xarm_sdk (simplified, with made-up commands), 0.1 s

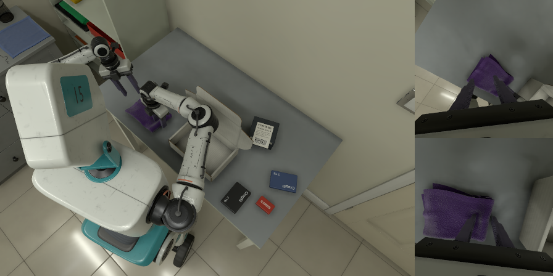R 430 110 821, 1 1 -100, -29 -96 -2, 46. L 468 264 927, 0 -24 -97, 50 -84 21, 56. Base. Camera -27 -361 1932, 39 18 -90, 43 -90 0
right.set_servo_cartesian([430.1, 110.5, 821.3, -179.1, -0.3, -17.0])
right.set_gripper_position(303)
left.set_servo_cartesian([468.4, 263.8, 926.6, 167.9, 6.6, 29.1])
left.set_gripper_position(372)
base.move(0.0, 0.0, 0.0)

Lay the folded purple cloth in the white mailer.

right.set_servo_cartesian([428.9, 108.9, 815.4, -180.1, 0.1, -17.1])
right.set_gripper_position(37)
left.set_servo_cartesian([469.5, 264.3, 925.5, 168.0, 6.8, 29.1])
